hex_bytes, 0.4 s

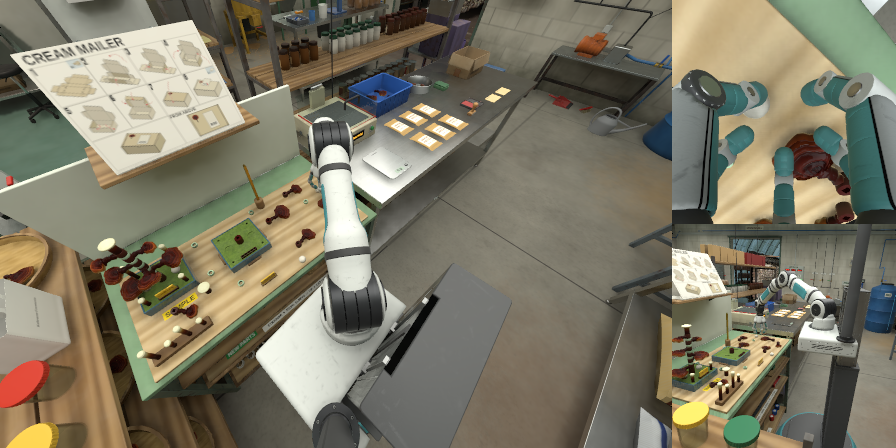R -64 794 804, 0 100 0, 48 0 -88, 54, tips 0 -35 147, 33 -11 147, 20 28 146, -21 28 147, -33 -11 146. Base. Camera 856, 0 81 58, 100 0 0

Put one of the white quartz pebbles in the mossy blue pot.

77F7198327FB8087CEA85800800800800800800800800800800800800800800800800800800
